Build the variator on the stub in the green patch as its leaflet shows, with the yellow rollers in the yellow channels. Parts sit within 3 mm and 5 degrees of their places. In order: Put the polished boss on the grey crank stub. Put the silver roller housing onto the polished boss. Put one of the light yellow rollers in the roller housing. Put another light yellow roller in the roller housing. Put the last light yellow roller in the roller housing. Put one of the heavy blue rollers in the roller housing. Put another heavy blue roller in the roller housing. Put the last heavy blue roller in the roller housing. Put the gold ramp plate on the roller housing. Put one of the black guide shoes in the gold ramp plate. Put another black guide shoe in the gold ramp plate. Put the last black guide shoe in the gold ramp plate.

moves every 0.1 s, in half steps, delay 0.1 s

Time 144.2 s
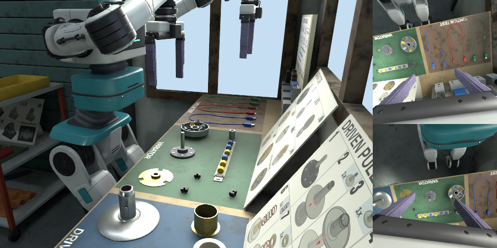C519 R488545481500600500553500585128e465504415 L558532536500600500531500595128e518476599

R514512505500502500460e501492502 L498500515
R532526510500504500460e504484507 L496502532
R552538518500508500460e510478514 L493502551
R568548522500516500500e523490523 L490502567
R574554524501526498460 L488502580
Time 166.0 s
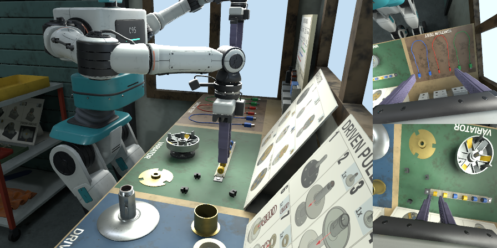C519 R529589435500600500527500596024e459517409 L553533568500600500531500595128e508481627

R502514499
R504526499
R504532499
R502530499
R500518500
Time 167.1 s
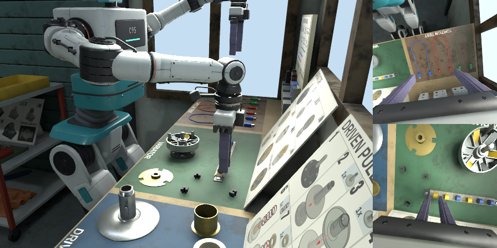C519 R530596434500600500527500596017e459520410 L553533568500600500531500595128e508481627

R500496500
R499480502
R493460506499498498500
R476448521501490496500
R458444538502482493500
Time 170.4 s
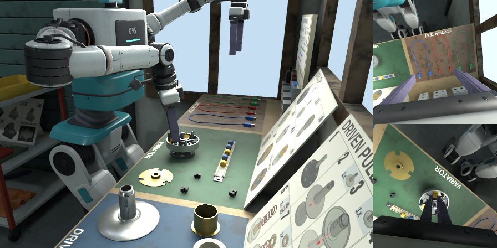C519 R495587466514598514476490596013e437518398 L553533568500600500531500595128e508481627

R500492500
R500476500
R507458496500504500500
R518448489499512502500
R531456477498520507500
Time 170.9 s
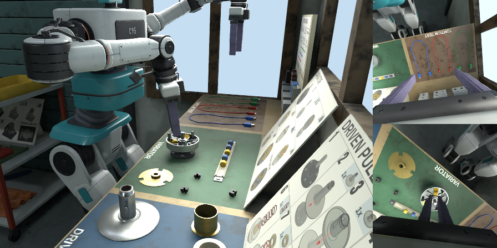C519 R496581465514598514478490597017e438516398 L552533568500600500531500595128e508481627

R549478467495530512500
R562500461493536512500
R566516458493536512500
R565526456492534510500
R567532456492530510500
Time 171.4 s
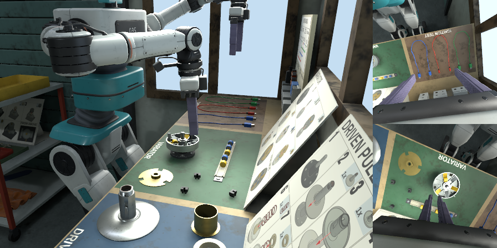C519 R511579455507600505508494599017e448514403 L553533568500600500531500595128e508481627

R564536459492524508500
R559536464495518505500e542506528
R548530471497512503500
R538524478498506501500
R523516486
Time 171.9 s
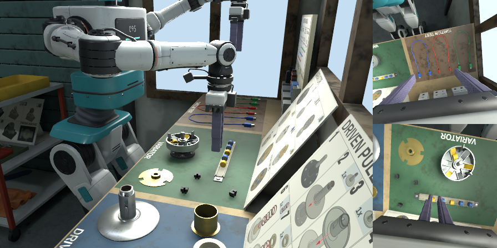C519 R526587446500600500527500596017e460516410 L553533568500600500531500595128e509480628

hold
R502502499
hold
hold
R500514500500500500508e500514500 Le498510499
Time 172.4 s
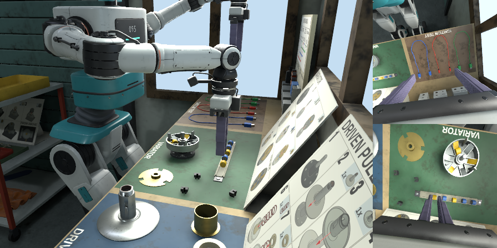C519 R529589445500600500527500596017e461517411 L553533568500600500531500595128e509480628

R499528498
R499532498
R502526499
R500518500
hold
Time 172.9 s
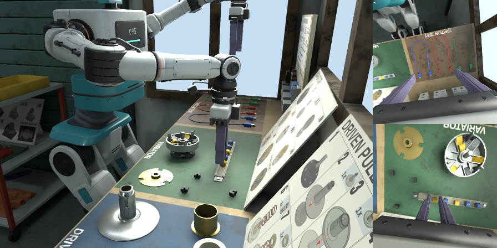C519 R529595445500600500527500596025e461521412 L552533568500600500531500595128e508481627

hold
hold
hold
hold
R500500500500500500475
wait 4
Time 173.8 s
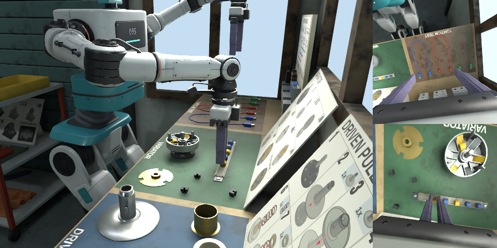C519 R529596445500600500527500596013e461521412 L553533568500600500531500595128e508481627

hold
R498492501
R498474501498502501500
R488458509499510502500
R471450524498520509500
R453450535499530513500
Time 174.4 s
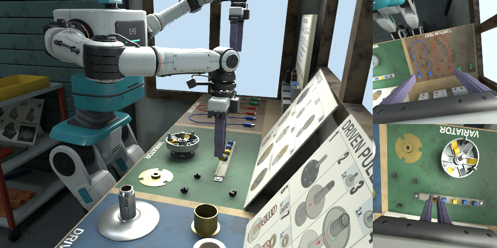C519 R527589446499600499532501595013e461519411 L553533568500600500531500595128e508481627

R443454544498536515500
R438462547500540516500
R435470552500542516500
R438486549502538516500
R449508542505532513500
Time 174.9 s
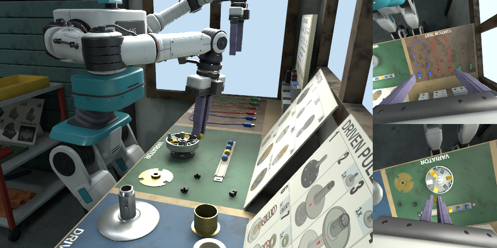C519 R511579458486599501562508578013e461515411 L553533568500600500531500595128e508481627

R466526529504524509500
R485534514
R497528503501502502500
R500516500
hold
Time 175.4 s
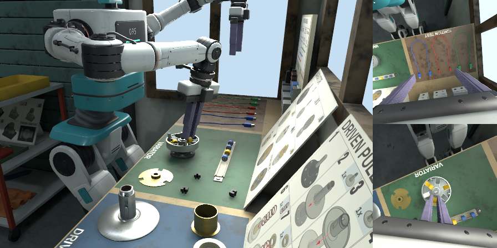C519 R504585463480598505572511569013e461518411 L553533568500600500531500595128e508481627

R500500500
hold
hold
R500504500500502500500
R500506500
R500506500
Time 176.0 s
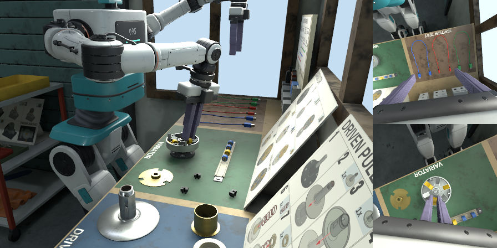C519 R504586463480598505572511568013e461519411 L553533568500600500531500595128e508481627

R500504500
R502504501
R502504501
R500504500
R498504501
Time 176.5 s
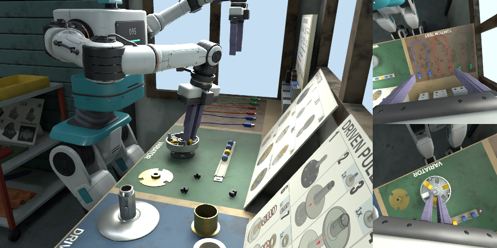C519 R505587463480598505572511568013e461519411 L553533568500600500531500595128e508481627

hold
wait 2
R500500500500500500510
R500500500500500500504
R500490500
R500474500
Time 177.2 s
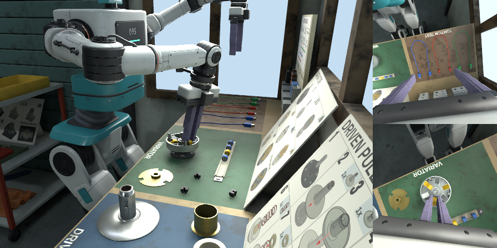C519 R505587464480598505572511568023e461519411 L553533568500600500531500595128e508481627

R512462499499494498500
R530460496497480495500
R548472496496468491500
R565496496496460486500
R575516493498456484500
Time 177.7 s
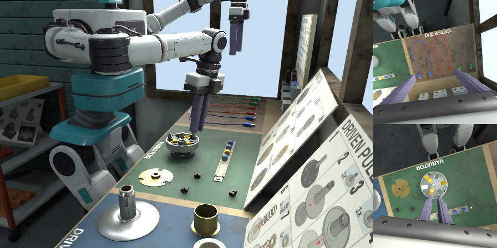C519 R512579463485599500560509580017e464515414 L553533568500600500531500595128e508481627

R579526494500458484500e522500521
R578530496502464485500
R574530497505470486500
R562528499504478491500
R547522498502488493500
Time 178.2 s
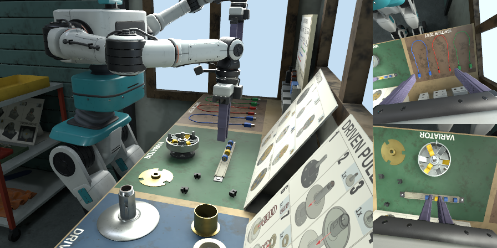C519 R533586462498600499530501595017e471517420 L553533568500600500531500595128e508482627

R529514499
R512506499
R504502499499500498500
R500500500
hold
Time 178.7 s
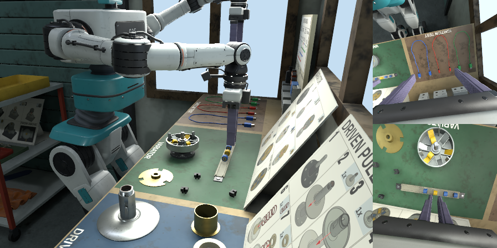C519 R538589462500600500527500596017e473518423 L553533568500600500531500595128e508482627

R500508500500500500508
R500520500
R498530501
R498532501
R500526500
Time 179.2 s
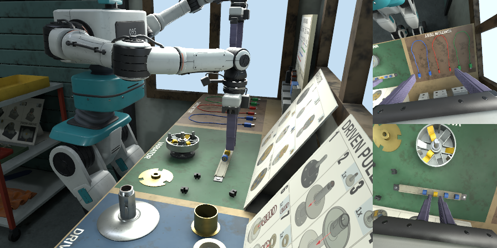C519 R538593462500600500527500596025e473520423 L553533568500600500531500595128e508482627

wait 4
R500500500
hold
hold
R500500500500500500475
hold
hold
hold
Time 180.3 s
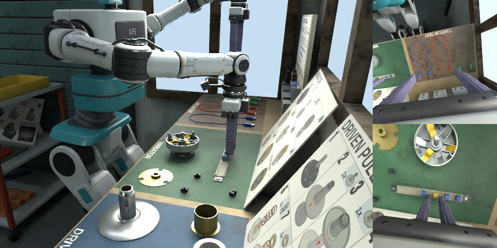C519 R538596462500600500527500596024e473522424 L553533568500600500531500595128e508482627

hold
hold
R498490501
R498472501500504500500
R490456503499516498500
R475452508501532496500
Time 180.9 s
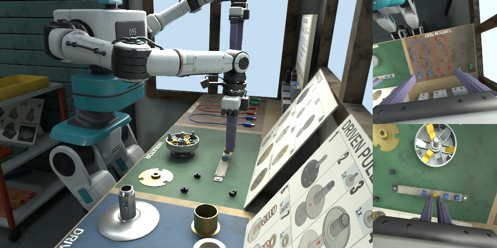C519 R537593462500600500528500596013e473520423 L553533568500600500531500595128e508482627

R462454514500548494500
R455460516500558494500
R453468518500562494500
R453474516500564494500
R451476517498566494500
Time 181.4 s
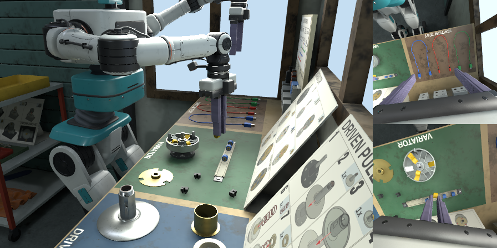C519 R528582465507600498567497574013e467516416 L553533568500600500531500595128e508482627

R451480517497566495500
R450484515496566493500
R450486513494566493500
R448490514495566495500
R447498518495566497500
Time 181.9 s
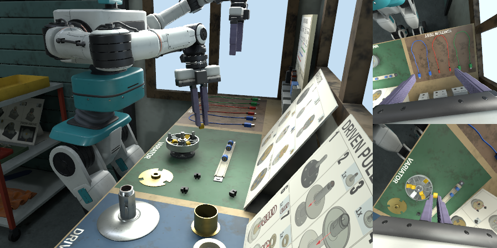C519 R514576469510599490597492522013e465513414 L553533568500600500531500595128e508482627

R450510515494562500500
R458528513494552500500
R471540508496536499500
R486544504
R496534501
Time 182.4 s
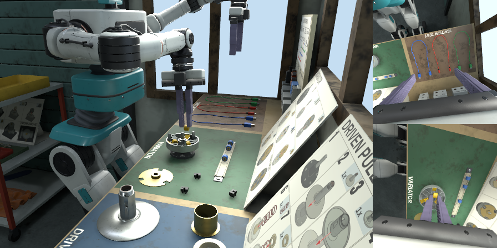C519 R502581473505598480596490473013e468515417 L553533568500600500531500595128e508482627

R500516500
hold
hold
R500500500500502500500
R500502500500504500500
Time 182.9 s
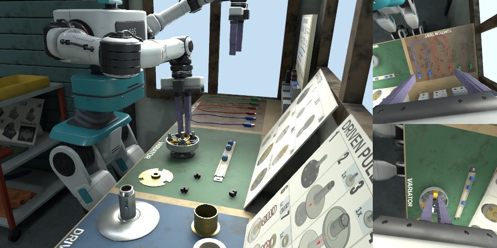C519 R502585473505598480595490472013e468518417 L553533568500600500531500595128e508482627

R502506499500506500500
R502506499500506500500
R500506500
R498504501
hold
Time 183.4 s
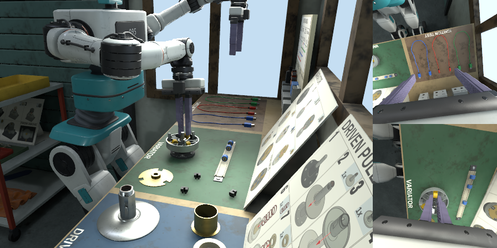C519 R502587473504598480594490468013e468518418 L553533568500600500531500595128e508482627

R498504501
R498504501
hold
R500502500
hold
hold
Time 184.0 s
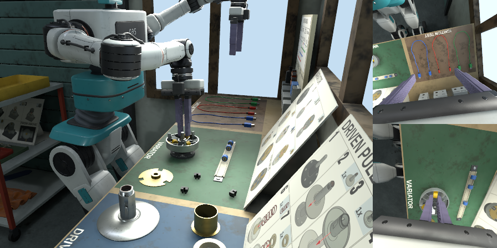C519 R502587473504598480594490468013e468519418 L553533568500600500531500595128e508482627

R500500500500500500510
R500500500500500500504
R500498500
R500482500
R502466499500502500500
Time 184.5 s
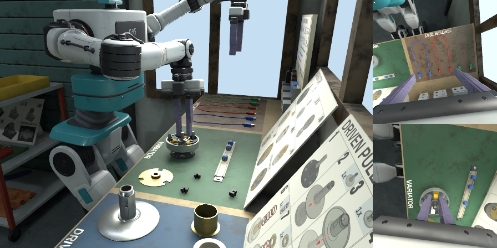C519 R501587473504598480594490468023e468519418 L553533568500600500531500595128e508482627

R511462501502518499500
R524468504504538499500e511480510
R534482506505554497500
R539496508507562496500
R541506508508564498500
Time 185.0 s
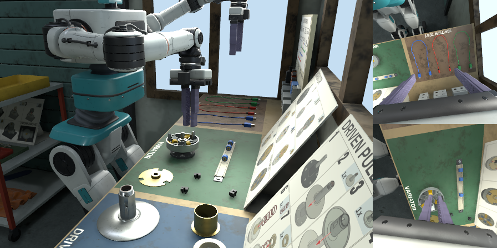C519 R507579474499599483580490440017e470515419 L553533568500600500531500595128e508481627

R544508509507562496500
R546510511507562494500
R548512510509562494500
R552516509509560494500
R554516509507560494500
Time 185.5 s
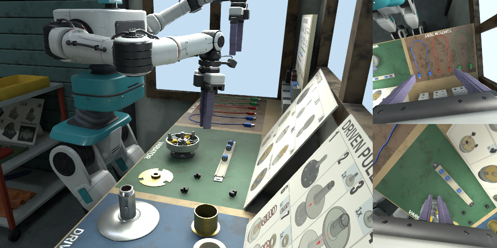C519 R520582476495600493532495405017e474518424 L553533568500600500531500595128e508481627

R556516510506558492500
R560518509506554492500
R562520509504548493500
R560518509502538493500
R550514508500524494500
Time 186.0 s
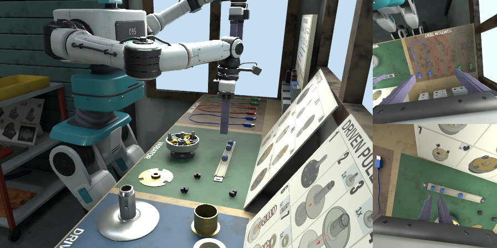C519 R536587479498600500481499402017e478521431 L553533568500600500531500595128e508481627

R538510505501512496500
R521506501
hold
R500500500
hold
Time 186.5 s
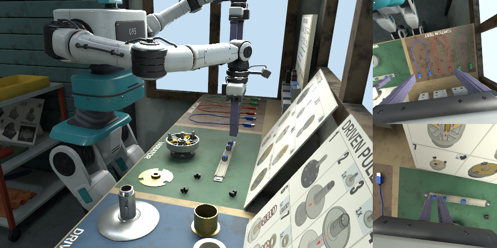C519 R542589480500600501473500404017e481522436 L553533568500600500531500595128e508481627

R500502500500500500508
R500514500
R499526502
R499532502
R500528500
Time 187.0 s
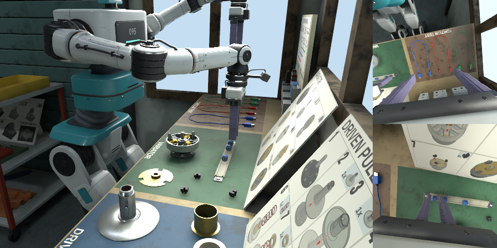C519 R542593480500600501473500404025e481524436 L553533568500600500531500595128e508481627

R500518500
hold
hold
hold
R500500500498500501475
hold
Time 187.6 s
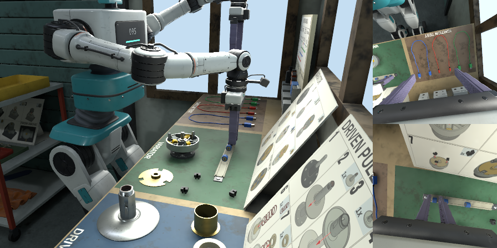C519 R542596480500600500473500404025e481526436 L553533568500600500531500595128e508481627

R500500500500500500500
hold
hold
hold
R498488501
